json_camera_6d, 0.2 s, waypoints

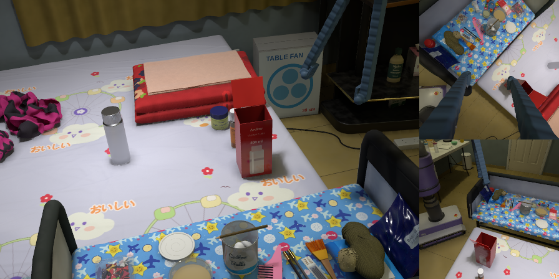R 331 -149 1251, -15 81 57, -76 -46 45, 134. Camera 1016, -7 -81 -59
{"arm": {"position": [0.331, -0.149, 1.251], "rotation": [-0.629, 0.369, -0.684, -0.763, -0.463, 0.452], "gripper": 0.134}}

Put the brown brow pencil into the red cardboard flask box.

{"arm": {"position": [0.311, -0.107, 1.234], "rotation": [-0.676, 0.228, -0.701, -0.684, -0.549, 0.481], "gripper": 0.115}}
